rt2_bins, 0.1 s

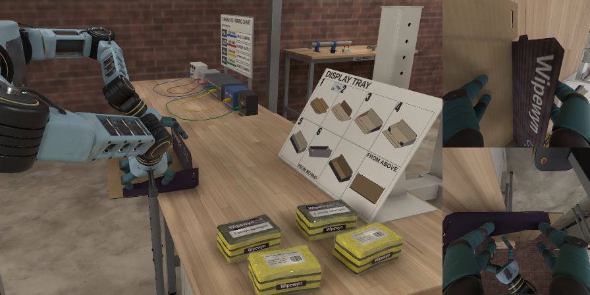R 376 -140 53, 2 70 -71, -100 2 0, 68, tips 19 -42 131, 19 43 131, -19 43 131, -19 -43 131. L 475 74 47, 60 -1 -80, 80 -3 60, 90, tips 18 53 131, 19 -53 131, -19 -52 131, -19 53 131. Base. Camera 277 -1018 460, 29 89 -36, 95 -32 -1

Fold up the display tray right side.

0 128 128 128 128 128 128 92 128 128 128 128 128 128 128 128 128 128 128 128 128 128 128 128 128 128 28 128 128 128 128 128 128 128 128 128 128 128 128 128 128 128
